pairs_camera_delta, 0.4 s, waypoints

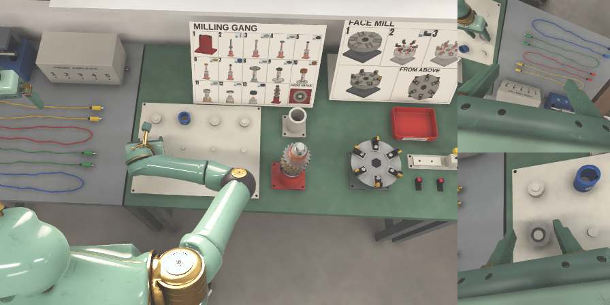R -261 -38 1346, -5 -31 95, 100 -8 3, 63. L -518 -115 991, 1 34 94, -100 6 -1, 110. Base. Camera 1301, -1 -34 -94

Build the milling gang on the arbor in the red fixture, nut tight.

R: position x=+5 y=+7 z=+25 | L: position x=+0 y=+0 z=-1 rotation rx=+0.1 ry=+0.0 rz=+0.0 | base forward=+0 left=+1 turn_left=+0.0
